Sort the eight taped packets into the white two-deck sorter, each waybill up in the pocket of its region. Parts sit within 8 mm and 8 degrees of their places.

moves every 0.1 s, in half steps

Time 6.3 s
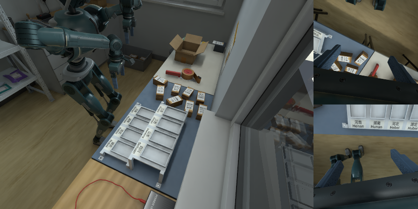C545 R454639434501600500485501401110e389565398 L459618519500600499515501599110e463581593

hold
B501499499
B502496497
B504492495
B506488492
B509484489
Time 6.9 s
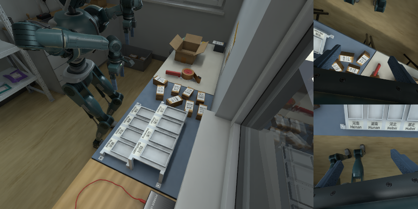C545 R454638430501600500484500401110e389565395 L460617514500600499516501599110e465581588

B511480487
B512476484
B514473482
B515471480
B517468479
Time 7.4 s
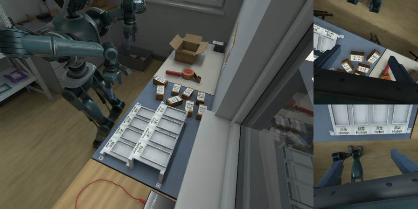C545 R453638411501600500478500402110e386565381 L464617495500600499522501598110e474581569

B518466477
B519463475
B520461474
B520460474
B520460473
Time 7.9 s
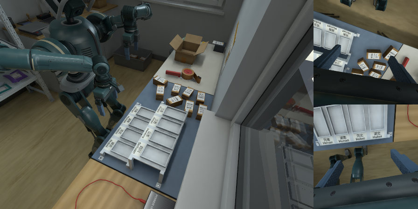C545 R449639383501600500469501405110e380565359 L468618466500600499531501595110e484581538

B520460473
B521460472
B521461473
B520461474
B519462475
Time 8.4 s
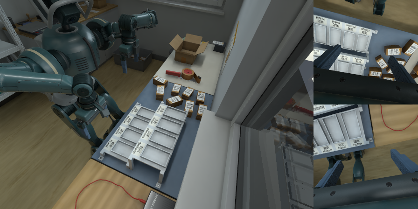C545 R442639354501600500460501408110e371565336 L469618434500600499540501592110e492581505

B518464476
B517467477
B516469479
B515472481
B513475484
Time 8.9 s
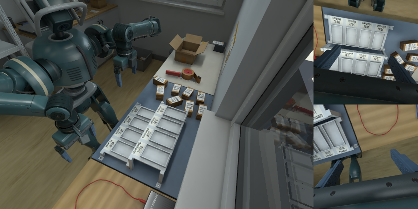C545 R434639330501600500453501412110e362565319 L467618408500600499547501588110e497581476

B511479486
B510482488
B508486490
B505490493
B503494496
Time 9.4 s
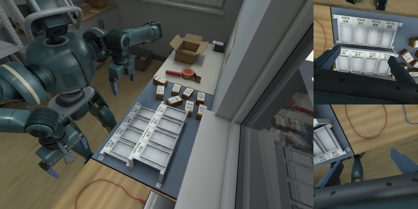C545 R430639319501600500449501414110e357565310 L466618396500600499551501586110e498581462

hold
hold
L508506511500496500466e500492517
L518514524500492500500e500488540
L534526545500484500500e506502565
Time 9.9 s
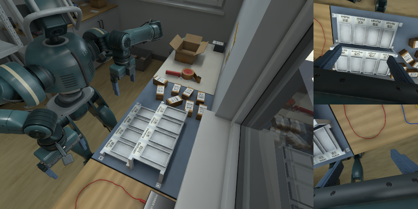C545 R430639318501600500449501414110e356565309 L468619397500600499549501587100e498580465

L550538564500476500500e510522581
L561544575500470500500e509534593
L562546579500464500500e502536598
L564548581500460500500e494540602
L564548581500458500500e486536596
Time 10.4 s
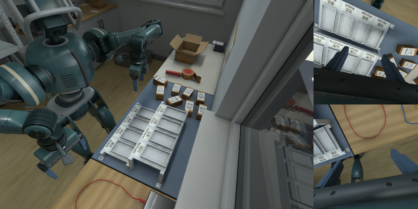C545 R430638318501600500449501414110e356565309 L483630415500600499522501597076e499588489

L564548581500456500500
L562546579501456499500
L564548581503454500500
L564548581501452501500
L562546579500450500500
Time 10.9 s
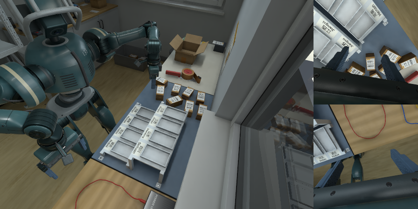C545 R430639318501600500449501414110e356565309 L500643436500600499481501598076e492598511

L562546579501450499500
L562546579501452499500
L562548579501452499500
L562550579501452499500
L562548579500454500500
